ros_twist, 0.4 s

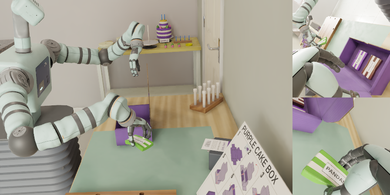R 519 -318 936, 0 0 -100, 75 66 0, 44, tips 12 10 105, 18 66 105, 3 67 106. L 510 134 1046, 14 0 -99, 24 97 3, 52, tips 13 -7 105, 18 -72 105, 4 -71 105. Base. Camera 585 -1314 1533, -3 92 -40, 100 -1 -8

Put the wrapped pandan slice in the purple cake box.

right_twist: {linear: {x: -0.073, y: 0.207, z: 0.029}, angular: {x: 0.00, y: 0.00, z: 0.63}}
right_gripper: {position: 0.042}
right_thumb: {thumb_x: 0.000, thumb_y: 0.000, thumb_z: 0.000}
right_index: {index_x: 0.000, index_y: 0.000, index_z: 0.000}
right_middle: {middle_x: 0.000, middle_y: 0.000, middle_z: 0.000}
left_twist: {linear: {x: 0.000, y: 0.000, z: 0.000}, angular: {x: 0.00, y: 0.00, z: 0.00}}
left_gripper: {position: 0.052}
left_thumb: {thumb_x: 0.000, thumb_y: 0.000, thumb_z: 0.000}
left_index: {index_x: 0.000, index_y: 0.000, index_z: 0.000}
left_middle: {middle_x: 0.000, middle_y: 0.000, middle_z: 0.000}
cmd_vel: {linear: {x: 0.000, y: 0.000}, angular: {z: 0.000}}
